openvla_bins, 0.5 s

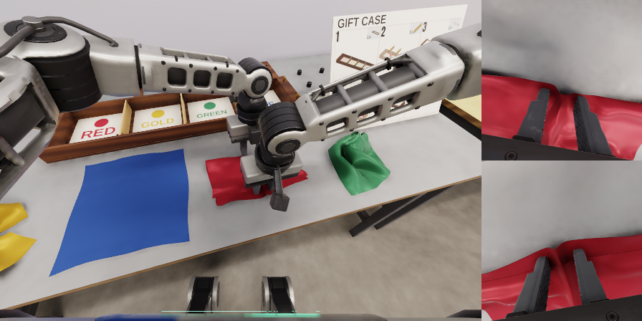R 55 64 455, -3 53 85, -97 20 -16, 28. L 29 -16 517, 3 69 73, 97 -21 16, 28. Base. Head 0 52. Camera 412, 0 -62 -79

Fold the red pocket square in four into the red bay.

128 128 128 128 128 128 53 128 128 128 127 128 128 52 128 128 128 128 128
